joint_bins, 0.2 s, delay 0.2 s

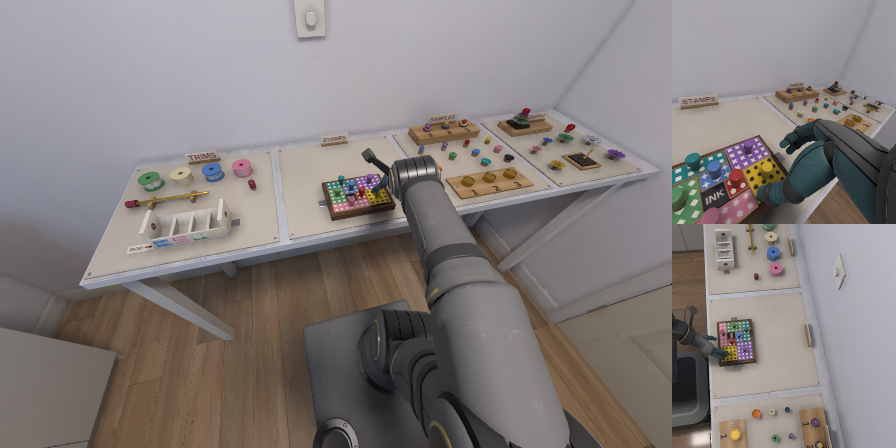R joints 18 -35 3 135 -10 32 63, 396 -81 94, 48 26 -84, 50 -87 1, 55, tips 13 6 105, 18 74 105, 4 74 105. Torso joints 316. Camera 12 140 475, 60 -15 -79, -25 -97 0

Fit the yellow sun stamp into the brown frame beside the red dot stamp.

130 128 129 128 131 128 125 190 128 128 128 128 128 128 128 128 128 133
